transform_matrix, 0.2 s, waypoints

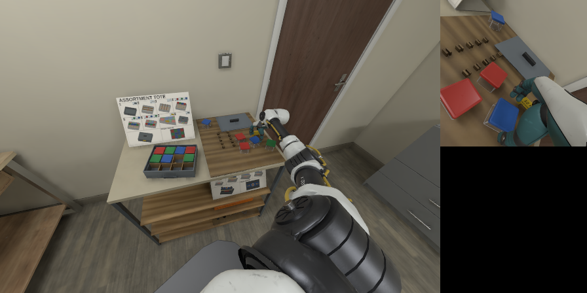R 453 -675 77, 0 0 -100, 98 -19 -1, 66, tips 15 6 125, 24 87 126, 7 87 125, -10 40 66, -21 39 59. Base. Head -40 43. Camera 61 -59 661, 55 -46 -69, -64 -77 1
matrix: 0.185 0.983 -0.004 0.453 0.983 -0.185 0.004 -0.675 0.003 -0.005 -1.000 0.077; gripper: 0.066; thumb: 0.015 0.006 0.125; index: 0.024 0.087 0.126; middle: 0.007 0.087 0.125; ring: -0.010 0.040 0.066; little: -0.021 0.039 0.059
base: 0.000 0.000 0.000
head: -0.690 0.754

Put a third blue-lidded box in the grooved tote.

matrix: 0.185 0.983 -0.004 0.454 0.983 -0.185 0.000 -0.675 -0.001 -0.004 -1.000 0.053; middle: 0.007 0.088 0.125
